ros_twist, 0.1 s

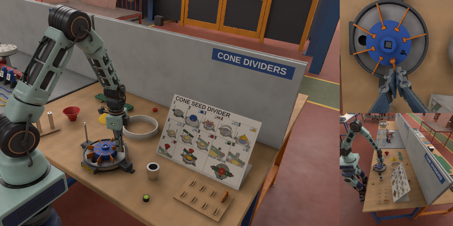R 438 -15 931, 1 -3 -100, 93 37 0, 2. Base. Camera -275 -724 1714, 72 46 -52, 56 -83 5

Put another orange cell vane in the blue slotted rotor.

twist: {linear: {x: -0.001, y: -0.006, z: -0.059}, angular: {x: 0.00, y: 0.00, z: 0.00}}
gripper: {position: 0.000}
cmd_vel: {linear: {x: 0.000, y: 0.000}, angular: {z: 0.00}}
